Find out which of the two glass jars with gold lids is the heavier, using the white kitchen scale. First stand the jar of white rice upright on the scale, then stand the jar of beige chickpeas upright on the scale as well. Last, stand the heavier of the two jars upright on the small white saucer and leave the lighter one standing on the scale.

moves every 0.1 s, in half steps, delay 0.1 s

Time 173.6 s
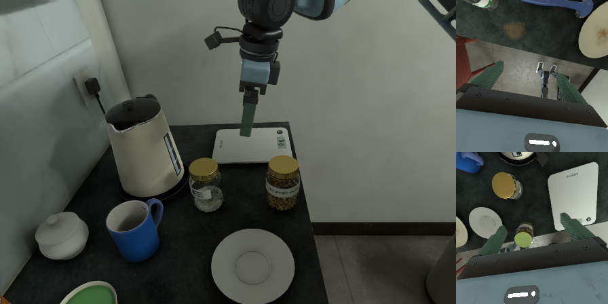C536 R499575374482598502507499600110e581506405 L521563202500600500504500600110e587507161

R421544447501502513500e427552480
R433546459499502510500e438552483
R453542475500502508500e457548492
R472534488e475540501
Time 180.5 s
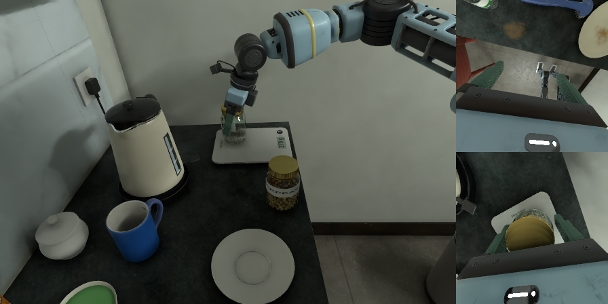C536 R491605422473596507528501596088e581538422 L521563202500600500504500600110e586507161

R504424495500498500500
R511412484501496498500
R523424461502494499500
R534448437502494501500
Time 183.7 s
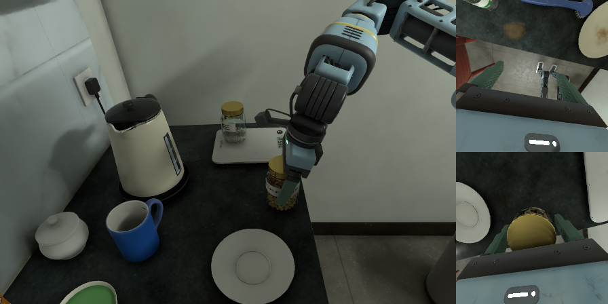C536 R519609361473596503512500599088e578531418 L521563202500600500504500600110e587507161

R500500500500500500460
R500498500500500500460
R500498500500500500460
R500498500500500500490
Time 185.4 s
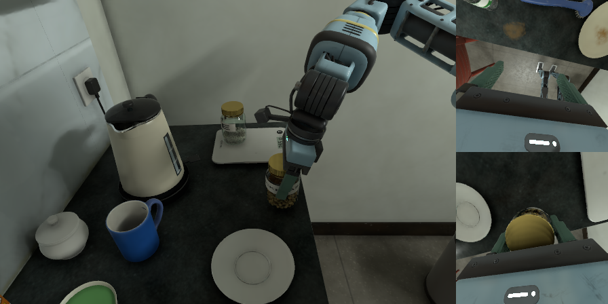C536 R519606362473596503512501599072e578531418 L521563202500600500504500600110e586507161

R495428532502504501500
R487440563501508502500e543510524
R479460590499510502500
R477482606500510500500
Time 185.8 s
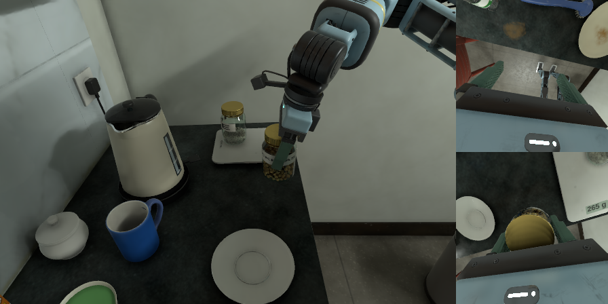C536 R517593371473596504516500599072e586529421 L521563202500600500504500600110e586507161

R476492612502510501500
R476500612502512501500
R477506606500510500500
R479516592500506500500
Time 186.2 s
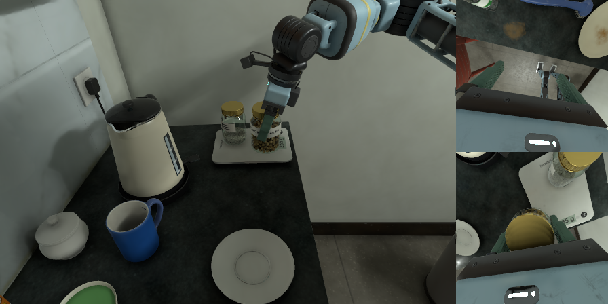C536 R512592395473596506524500597072e594535426 L521563202500600500504500600110e586507161

R482524572502504501500
R490526545
R494524521
R498514506
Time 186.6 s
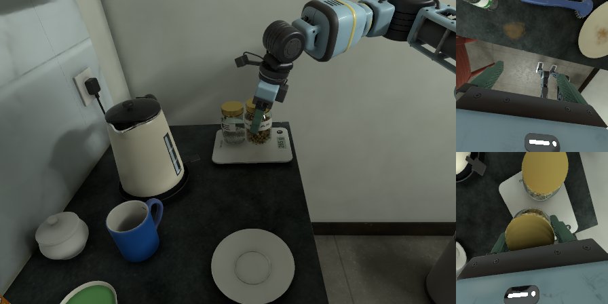C536 R508597409473596507526500597072e596539428 L521563202500600500504500600110e586507161

hold
hold
R500508500
R500520500
R500524500
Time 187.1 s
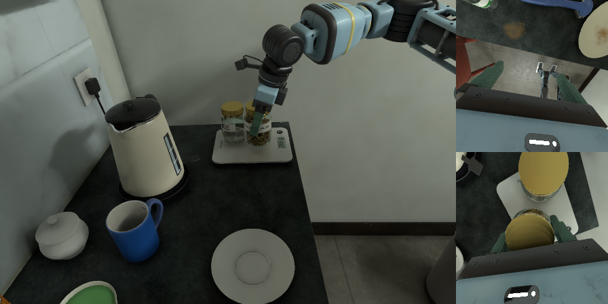C536 R508599409473596508526500597072e596539428 L521563202500600500504500600110e586507161

R501520498
R501514498
R500510500
R500504500
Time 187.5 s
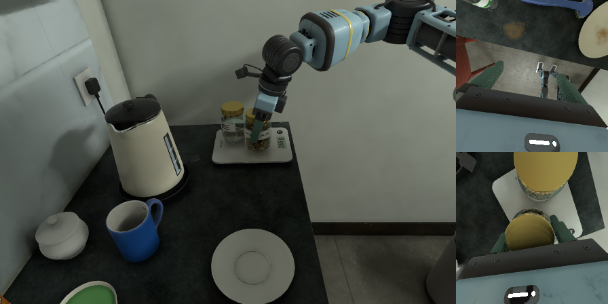C536 R508604409473596508526499597072e596540428 L521563202500600500504500600110e586507161

hold
hold
R500502500500500500516
hold
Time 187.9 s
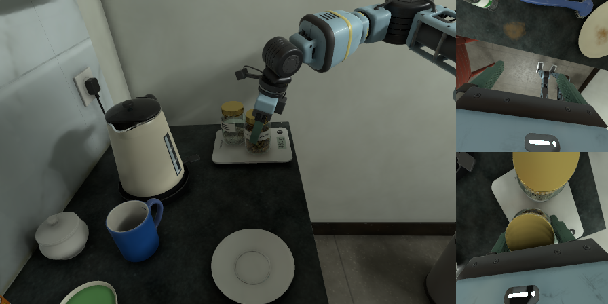C536 R508605409473596508526500597072e596541428 L521563202500600500504500600110e586507161

hold
hold
hold
hold
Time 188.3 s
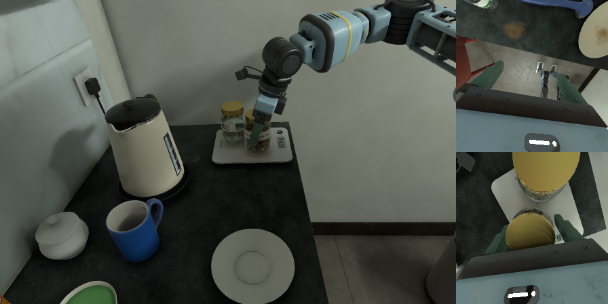C536 R508605409473596508526500597088e596541428 L521563202500600500504500600110e586507161

hold
hold
R500502500
hold
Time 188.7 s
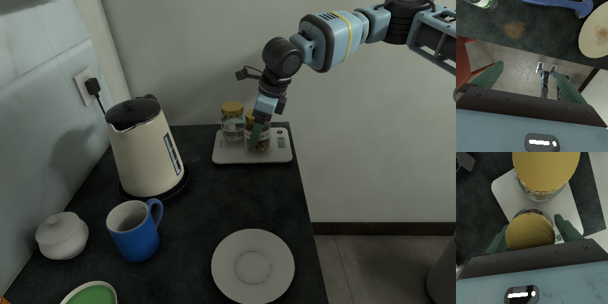C536 R508605409473596508526500597088e596541428 L521563202500600500504500600110e586507161

hold
hold
R502484501500500500522e504504501
R504466499e506502502
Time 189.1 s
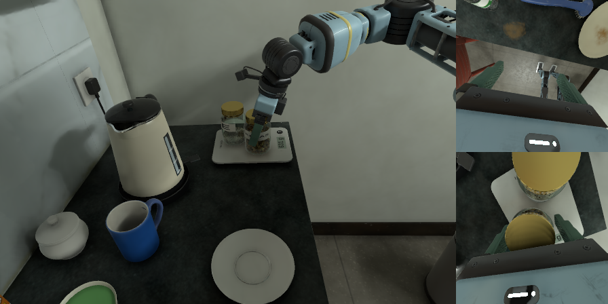C536 R508605409473596508526500597089e596541428 L521563202500600500504500600110e586507161

R509444496
R514428495
R520428495
R522436494
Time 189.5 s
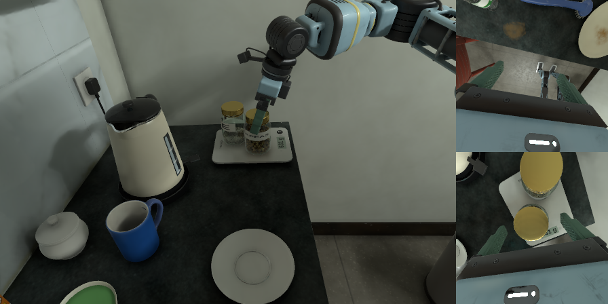C536 R511592409473596508526500597110e598540429 L521563202500600500504500600110e586507161

R520454495
R516470496
R507486498
hold
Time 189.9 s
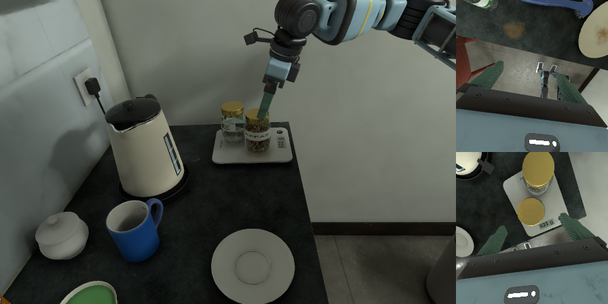C536 R514583408473596507526500597110e601539429 L521563202500600500504500600110e586507161

hold
hold
R493516502
R486536505
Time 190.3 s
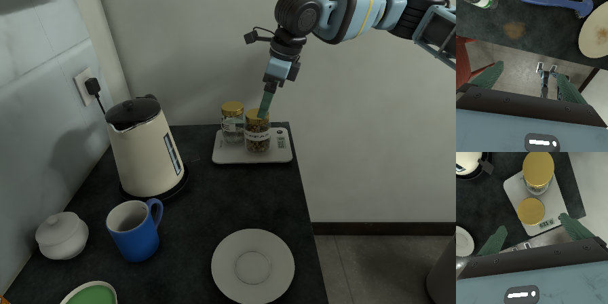C536 R514583408473596507526500597110e601539429 L521563202500600500504500600110e586507161

R479558507498500499500
R476570506498500499492
R478570506
R482558503499500502483
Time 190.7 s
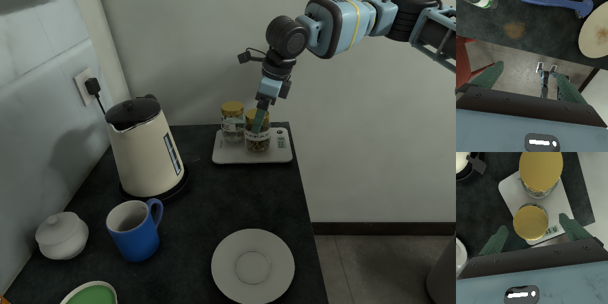C536 R510596409474596507526500597102e598539428 L521563202500600500504500600110e587507161

R489542503
R493526502
R498514501
hold
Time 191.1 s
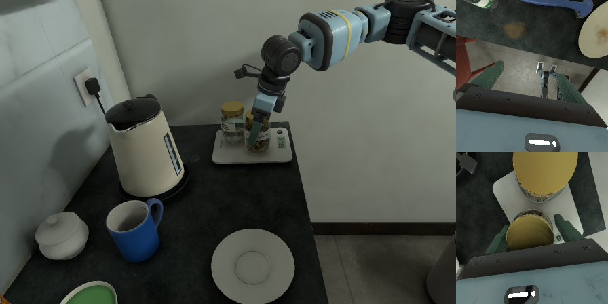C536 R508605409473596506526501597088e595540428 L521563202500600500504500600110e587507161

R500500500
R500500500500500500460
R500500500500500500460
R500500500500500500460
R500500500500500500460
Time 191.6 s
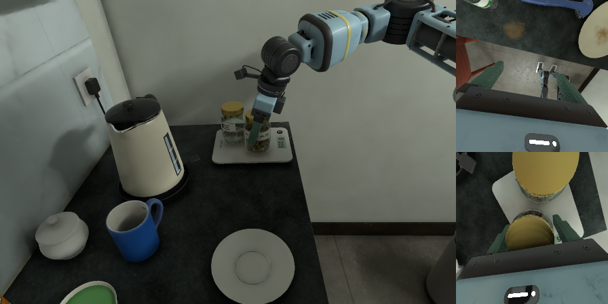C536 R508605410473596506526501597075e595540428 L521563202500600500504500600110e587507161

R500500500500500500490
R500500500500500500490
R500500500500500500490
hold
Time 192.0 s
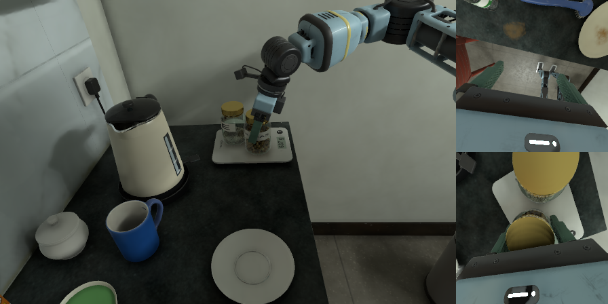C536 R508605410473596507526501597072e595540428 L521563202500600500504500600110e586507161

hold
R500476500e500500500
R501454498e504498501
R498436485500498500500
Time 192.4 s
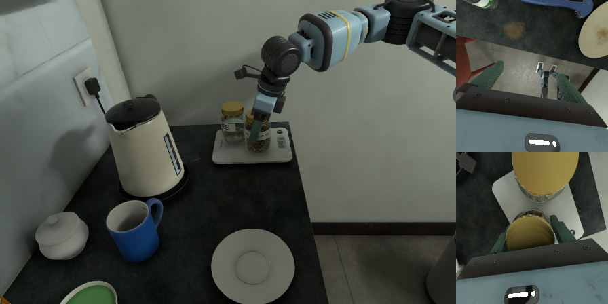C536 R508604410473596507526501597072e596541428 L521563202500600500504500600110e586507161

R497434466500494500500
R493444434500486500500
R492464407500478500500
R492480392502470501500
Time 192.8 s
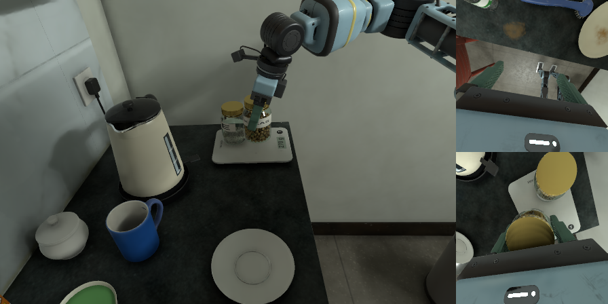C536 R507591402473596505521501598072e594536426 L521563202500600500504500600110e586507161

R491490388500466500500
R491496388500464500500
R490498392500464500500e451478468
R491498396500462500500
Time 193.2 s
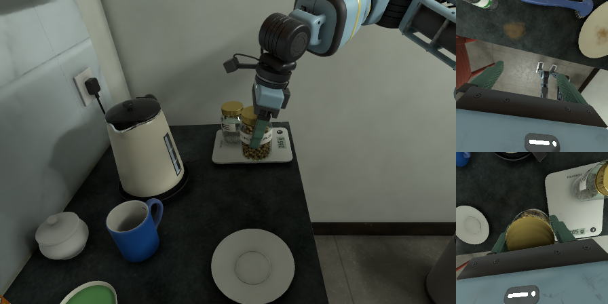C536 R505589378473596499497500600072e584528420 L521563202500600500504500600110e586507161

R493498396500462500500
R494498395500462500500
R494498393500462500500
R492498392500464500500e444488447
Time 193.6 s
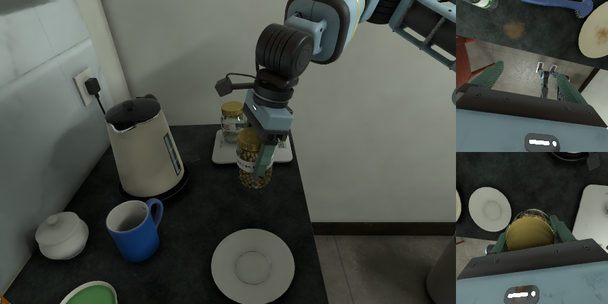C536 R503589355474596492469500595072e573524412 L521563202500600500504500600110e587507161

R491502390500468500500
R492514392500472500500
R493526398499476502500e443512443
R495542422498486501500e447542460
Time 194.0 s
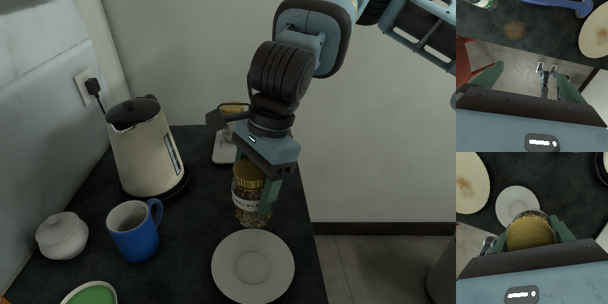C536 R501590332477596486447500585072e561521399 L521563202500600500504500600110e586507161

R495550449498494499500e458554478
R498546477e474544489
R500532492
R501514498
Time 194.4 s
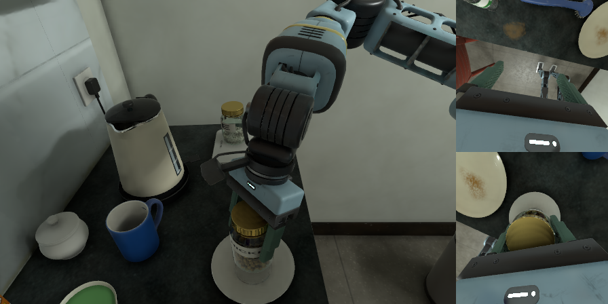C536 R500600319479596484441500581072e551530392 L521563202500600500504500600110e586507161

hold
hold
hold
R501508502
R501518502
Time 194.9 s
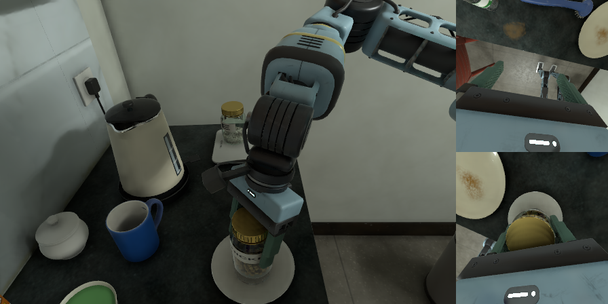C536 R500602319478596484441500581072e551531392 L521563202500600500504500600110e587507161

R501522502e495520503
R500520500e495524505
R500514500e495522503
R500510500e497518503
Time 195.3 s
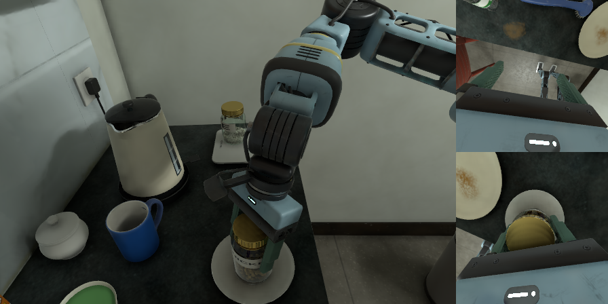C536 R500607319478596484441500581072e550535393 L521563202500600500504500600110e586507161

hold
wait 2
R500498500500500500500
hold
hold
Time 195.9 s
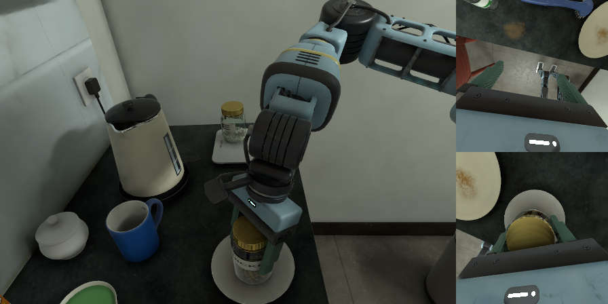C536 R500608319478596483441501581072e550537394 L521563202500600500504500600110e586507161

hold
R500500500500500500516
hold
hold
hold
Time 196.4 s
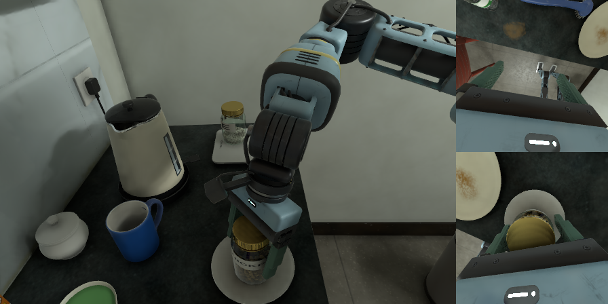C536 R500608319478596483441501581088e550537394 L521563202500600500504500600110e586507161

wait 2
R500482500502500501522
R502458501
R504428499
R509406505
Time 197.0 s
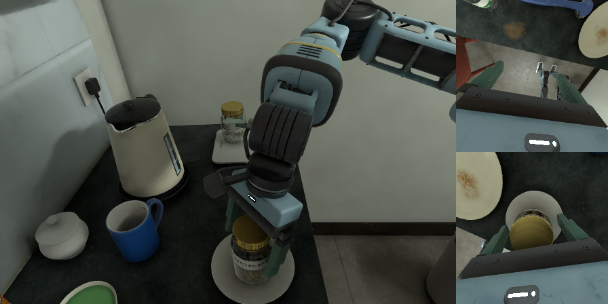C536 R500604319478596484441500581105e550534393 L521563202500600500504500600110e586507161

R521398514e528460518
R535406524e536468528
R547420534e544472537
R553436540e547480542
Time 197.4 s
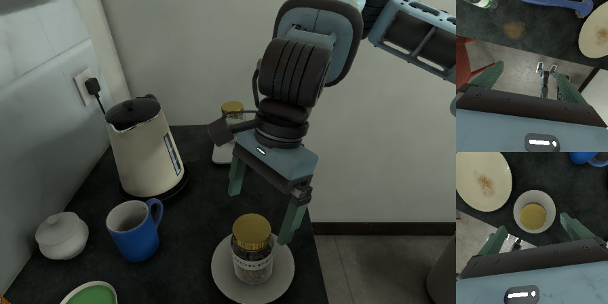C536 R505583322478596484441500581110e556526397 L521563202500600500504500600110e586507161

R545456533
R531474523
R514490510
hold
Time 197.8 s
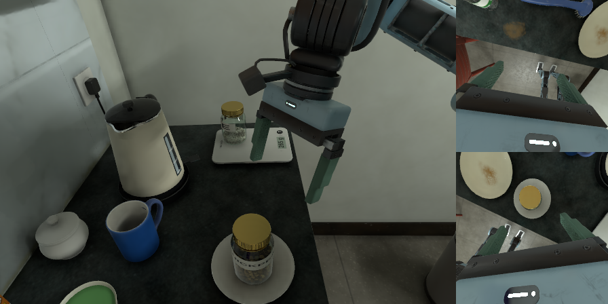C536 R514573329478596484441500581110e565523404 L522563202500600500504500600110e586507161

R500502500
hold
hold
R500500500
